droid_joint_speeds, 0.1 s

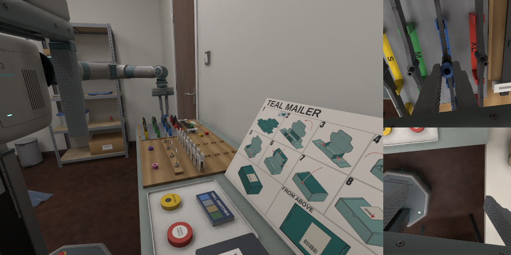R joints -17 128 19 121 122 -71 38, 456 -391 277, 0 0 -100, 0 -100 0, 128. L joints 87 82 -89 104 -83 82 -54, 503 521 106, 4 -16 -99, 97 24 0, 19. Torso joints 712. Base. Camera 612 -589 352, 5 96 -29, 100 -6 -3

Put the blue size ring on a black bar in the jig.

[0.00, 0.00, 0.00, 0.00, 0.00, 0.00, 0.00, 0.00, 0.06, -0.18, -0.03, 0.18, -0.42, 0.33, 0.40, 1.00, 0.000, 0.000, 0.000, 0.00]
